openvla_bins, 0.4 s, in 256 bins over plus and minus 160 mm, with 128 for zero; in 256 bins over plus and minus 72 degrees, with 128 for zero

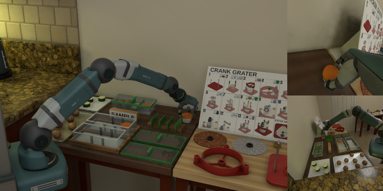R 214 90 1789, -5 77 64, 97 -11 20, 34, tips 15 11 125, 15 78 126, 6 44 70. Base. Camera 797, -1 -93 -38

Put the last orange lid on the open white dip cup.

128 128 128 128 128 128 110 128 120 128 128 136 128 128 128 129 128 128 128
